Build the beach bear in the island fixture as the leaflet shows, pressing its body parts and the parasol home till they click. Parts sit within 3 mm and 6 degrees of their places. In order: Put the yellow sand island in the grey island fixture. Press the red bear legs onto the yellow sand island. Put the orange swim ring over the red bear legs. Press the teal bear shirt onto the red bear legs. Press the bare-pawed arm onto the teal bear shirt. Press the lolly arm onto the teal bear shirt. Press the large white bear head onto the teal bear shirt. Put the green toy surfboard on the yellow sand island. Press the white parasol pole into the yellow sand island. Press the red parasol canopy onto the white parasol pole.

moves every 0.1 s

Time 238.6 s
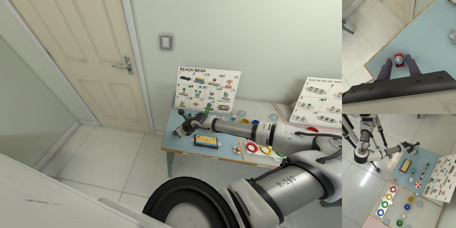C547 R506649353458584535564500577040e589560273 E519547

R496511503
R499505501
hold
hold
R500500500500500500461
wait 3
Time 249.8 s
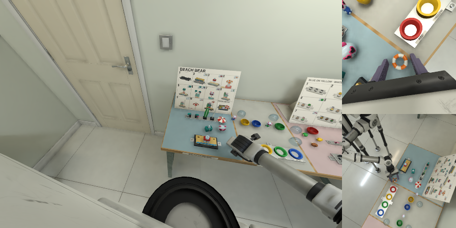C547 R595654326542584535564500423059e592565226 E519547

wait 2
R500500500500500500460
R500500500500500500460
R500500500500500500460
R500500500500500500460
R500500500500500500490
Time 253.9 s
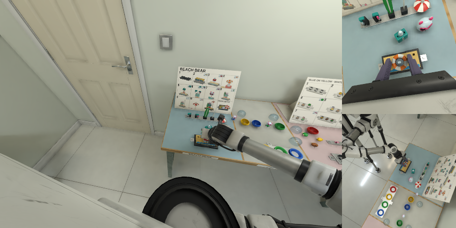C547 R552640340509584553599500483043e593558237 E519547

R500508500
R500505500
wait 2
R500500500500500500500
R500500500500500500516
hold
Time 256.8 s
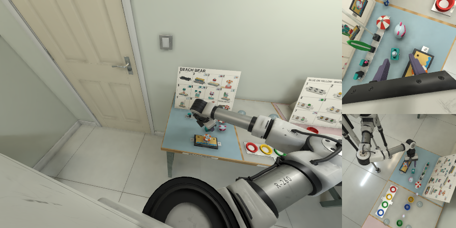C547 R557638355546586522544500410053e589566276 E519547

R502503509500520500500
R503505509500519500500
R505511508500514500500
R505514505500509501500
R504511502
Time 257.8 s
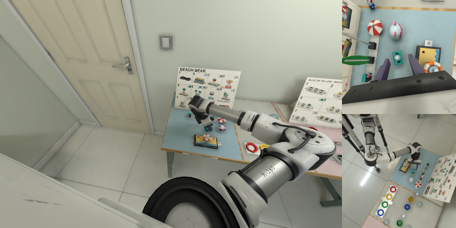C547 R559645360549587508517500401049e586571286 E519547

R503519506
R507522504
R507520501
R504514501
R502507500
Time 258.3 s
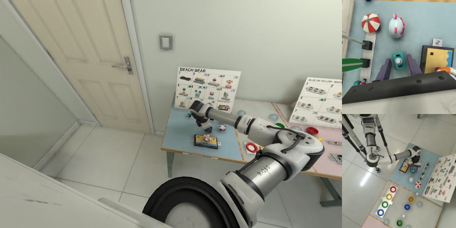C547 R561653361549587508517500401043e586576287 E519547

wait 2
R500499500500500500460
R500500500500500500460
R500500500500500500460
hold
R500500500500500500461
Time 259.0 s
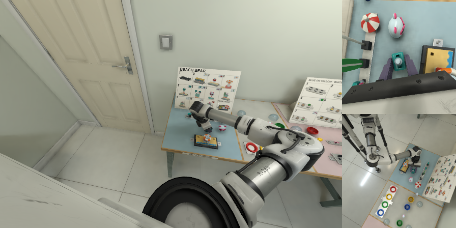C547 R561654361549587508517500401028e586577287 E519547

hold
hold
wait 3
R500489500
R499477499
R498465494500503500500
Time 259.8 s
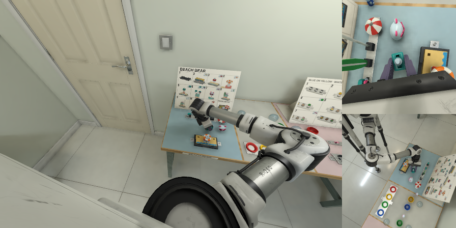C547 R561648360549587508517500401028e586574286 E519547

R495461487500506500500
R491464475500511500500
R487472464500515499500e501471490
R485481458500517499500e497466493
R486488459500517499500e495464494
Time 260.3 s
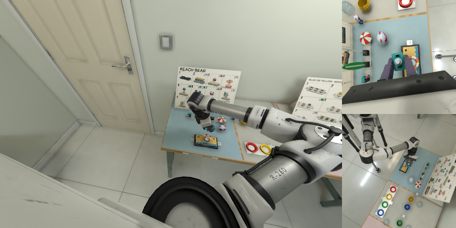C547 R556633347551586500498501400028e586561282 E519547

R489500469499514500500e497482498
R494508481499509500500e499497501
R497509492e501504501
Re500500500
hold
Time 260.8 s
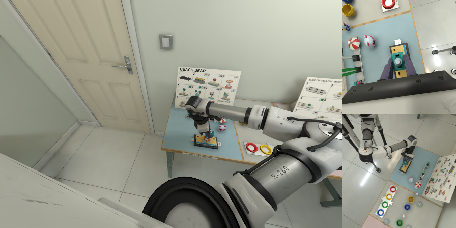C547 R553635338550586493484501401028e586557281 E519547

hold
R499502501499500501500
R499504501499500502500
R499505501499500502500
R500504500
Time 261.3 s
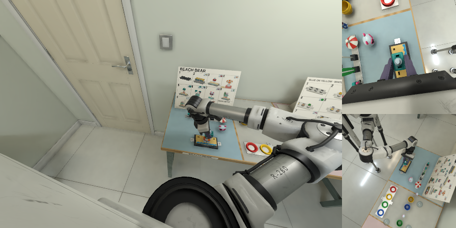C547 R553636339548587492484499401028e586558281 E519547

R499505500
R499506500
R500507500
R500507500
hold
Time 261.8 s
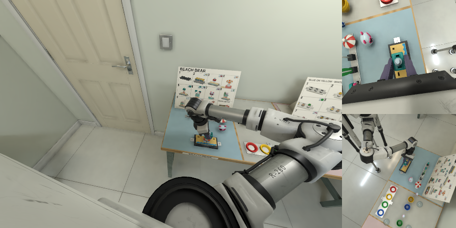C547 R553639338548587492484499401028e586560282 E519547

hold
R500505501
R500508500
R500510500
R501512500
R501512500
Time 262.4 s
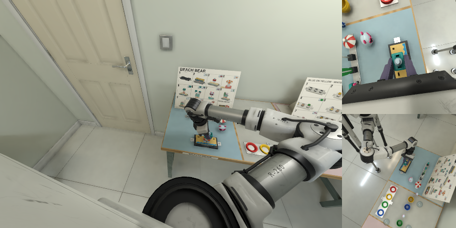C547 R553639339549587492484500401028e586560283 E519547

R501511500
R500505500
R500499500
R500497500
R500496500499500501500
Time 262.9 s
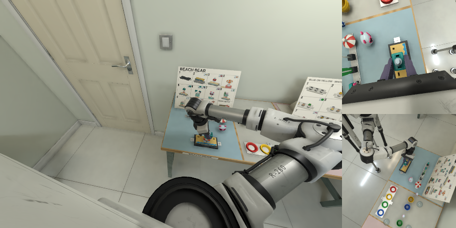C547 R553639338548587492484499401028e586559282 E519547

hold
hold
hold
R500502500
R500504500500500500516
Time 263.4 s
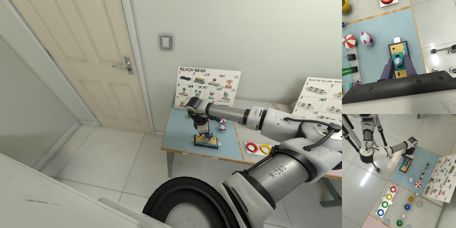C547 R553638339548587491484499401028e586559282 E519547

hold
hold
hold
hold
hold
hold
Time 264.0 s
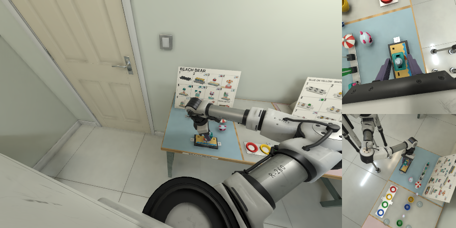C547 R553639339548587491484499401044e586560282 E519547

hold
R496491501
R491480502
R485469505500500499500
R481465511500500499497
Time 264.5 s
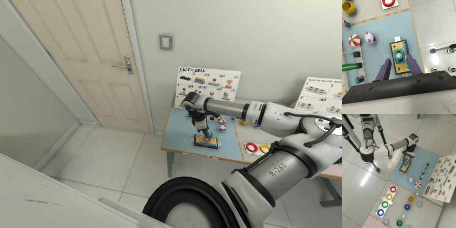C547 R548630340549587491484499401044e584556284 E519547

R478470523500500498500
R478480535499500497500
R480496544499500496500
R484508549500501496497
R486516550500501496500e467509543
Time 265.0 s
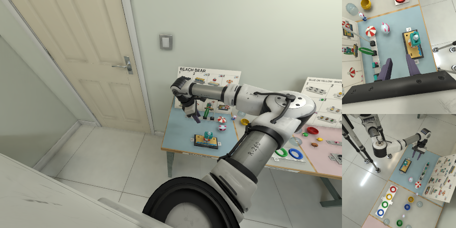C547 R538625360553584490483499401038e572554301 E519547

R487518550500500496500e465511541
R487519550500499495500e461508539
R487519550500499495496e457507537
R488519549501500496500
R490519544501500496500
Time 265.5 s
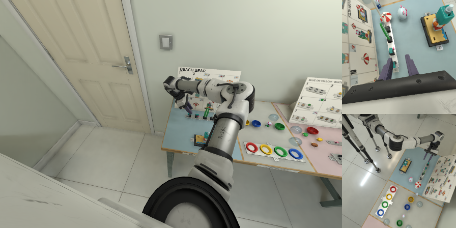C547 R531634384559580489482499402034e552559321 E519547

R496521529
R501520514
R503513504
hold
hold
R500501500500500500500
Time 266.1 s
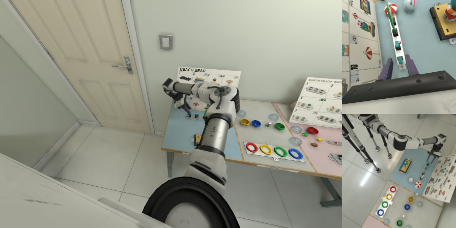C547 R531641390561579490483500401034e546565326 E519547

hold
R501502500500500500494
R505506499500499500500
R509511498500499500493
R508513498500499500500
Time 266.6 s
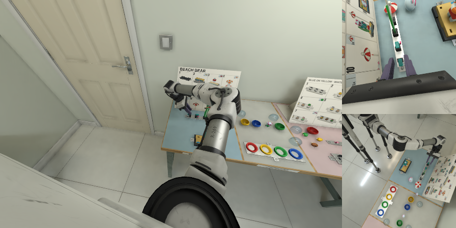C547 R533644390561579490484500401027e547566326 E519547

R505512499
hold
R501503500
hold
R500500500500500500473
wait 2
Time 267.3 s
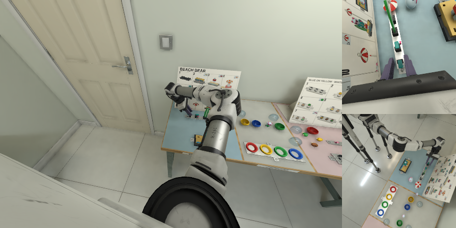C547 R534646390561579490484500401027e547568325 E519547

hold
hold
hold
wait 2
R500490500
R500478499
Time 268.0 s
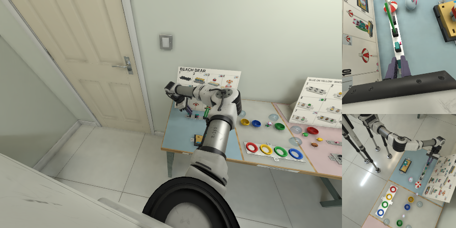C547 R534644389561579491484500401011e548567325 E519547

R502465492
R505462483
R511470467
R514481454
R516489446
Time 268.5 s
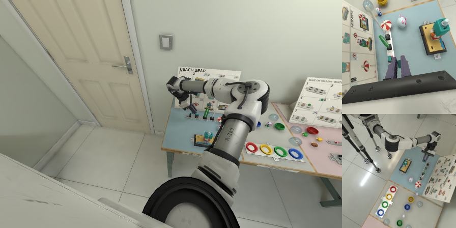C547 R538630375561579491485501401011e557555316 E519547

R516491445
R516492444
R516492445499501500500
R516492446
R515493449
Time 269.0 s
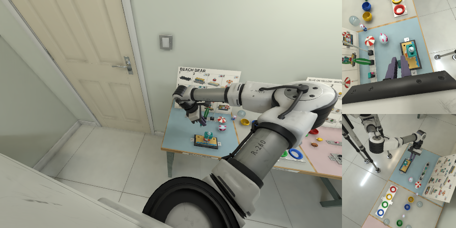C547 R546626350561579491485501401011e571545298 E519547

R511501462
R506509478
R502510491
hold
hold
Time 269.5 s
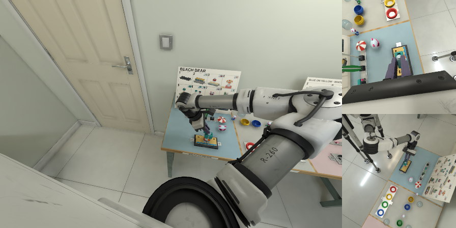C547 R549628339561579490484500401011e576543290 E519547

hold
R500502501
R500505501501500499500
R500507500
R500508500
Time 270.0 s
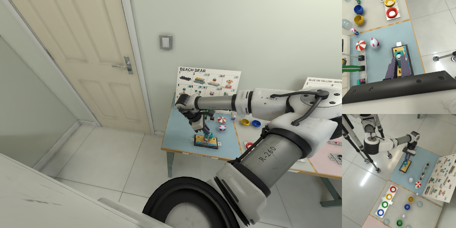C547 R549630339562578491484501401011e576544291 E519547

R500508500
R500508500
hold
hold
hold
R500505500
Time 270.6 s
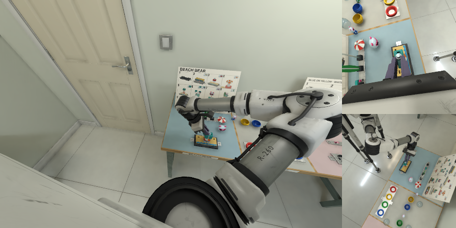C547 R549632339562578491484501401011e576545292 E519547

R500508500
R501510500
R501511500
R501511500
R501510500
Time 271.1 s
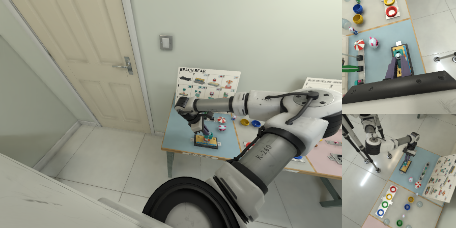C547 R549633340563577491484502401011e575546294 E519547

R501504500
R500498500
R500496500
R500496500
R500497500
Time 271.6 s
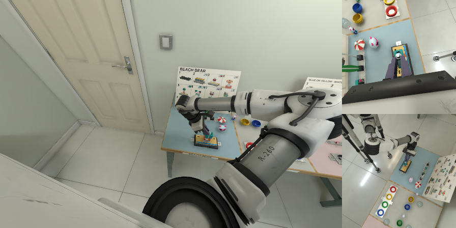C547 R549631339561578491484501401011e576545292 E519547

hold
hold
hold
R500502500
R500504500500500499516
hold
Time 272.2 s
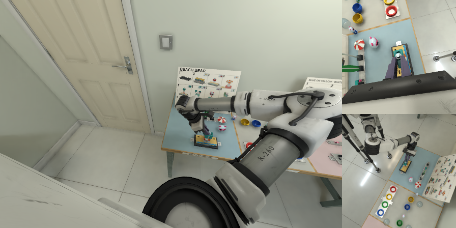C547 R549632339561578491484501401011e576545292 E519547

R500501500500500500500
hold
hold
hold
hold
hold
